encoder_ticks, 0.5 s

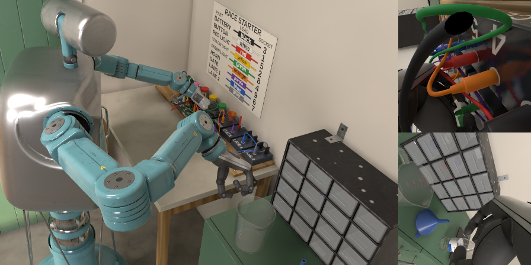R joints 126 68 -111 126 56 -85 43, 477 -370 296, 4 -50 -87, 100 9 0, 12, tips 17 28 107, 17 66 108, 7 43 74. L joints 42 52 -44 64 119 -25 -132, 640 427 60, 79 25 -56, -29 96 1, 12, tips 17 -28 106, 17 -66 108, 6 -44 74. Torso joints 315. Base. Camera 174 -1029 994, 22 79 -58, 98 -20 9
3481,2825,788,3486,2687,1076,2535,12,17,28,107,17,66,108,7,43,74,2530,2643,1547,2780,3399,1766,549,12,17,-28,106,17,-66,108,6,-44,74,315,0,0,2048

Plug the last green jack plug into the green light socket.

3481,2825,788,3486,2687,1076,2535,12,17,28,107,17,67,108,7,43,74,2579,2737,1457,2899,3369,1811,684,12,17,-28,106,17,-66,108,6,-44,74,315,0,0,2048
